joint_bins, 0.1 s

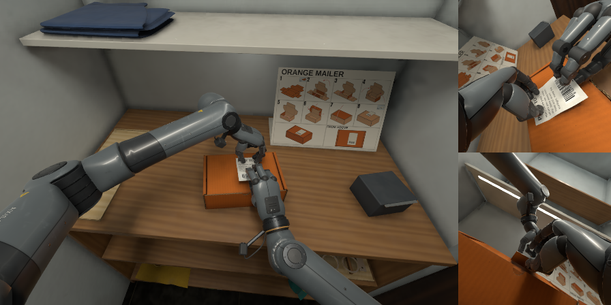R joints -9 37 -42 131 96 39 -82, 496 -65 121, 90 20 -38, 37 6 93, 23, tips 16 24 124, 25 63 125, 6 63 125, -13 40 67. L joints 60 30 -56 87 79 -62 -23, 585 -67 99, 0 0 -100, -15 99 0, 24, tips 18 -26 124, 25 -67 125, 6 -66 125, -13 -40 67. Torso joints 640. Base. Head 0 46. Camera 130 1 596, 70 0 -72, 0 -100 0

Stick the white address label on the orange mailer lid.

130 127 128 126 129 127 128 47 128 128 128 128 128 128 128 128 128 128 128 128 129 128 129 128 128 127 129 52 128 128 128 128 128 128 128 128 128 128 128 128 128 128 128 128 128 128
